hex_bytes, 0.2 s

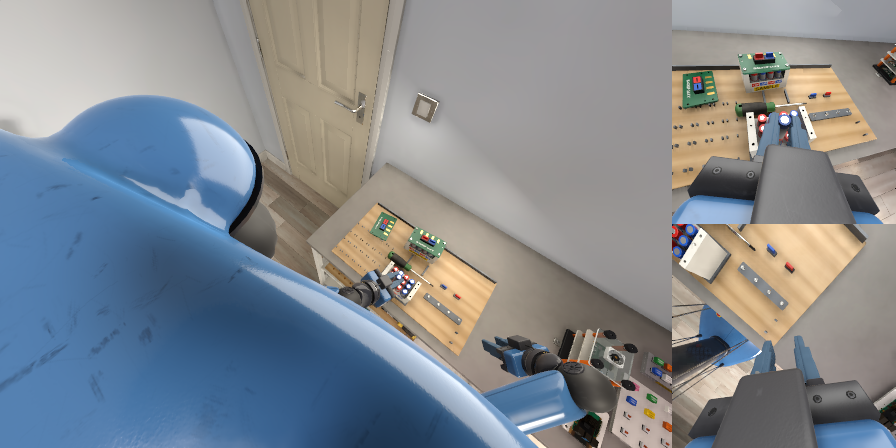R 445 718 6, -6 95 31, 98 0 18, 30. L 197 727 195, 76 51 41, 49 -1 -87, 17. Base. Camera 874, 0 88 48, 100 0 0

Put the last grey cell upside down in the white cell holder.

800800800800800800AF880080B80180B805832FFF800800800
